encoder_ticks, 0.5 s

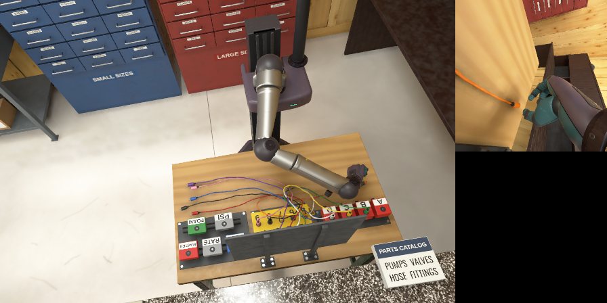R joints 13 102 73 69 140 -67 29, 460 337 55, 5 63 -78, -100 9 0, 11, tips 15 28 124, 15 66 125, 6 43 74, -10 40 66, -21 39 60. Torso joints 855. Base. Camera 1012 -174 1408, -51 -4 -86, 12 99 -12
2191,3210,2877,2834,3640,1289,2376,11,15,28,124,15,66,125,6,43,74,-10,40,66,-21,39,60,855,0,0,2048

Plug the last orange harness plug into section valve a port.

2225,3318,2903,2795,3640,1319,2228,11,15,28,124,16,66,125,6,43,74,-10,40,66,-21,39,60,855,0,0,2048
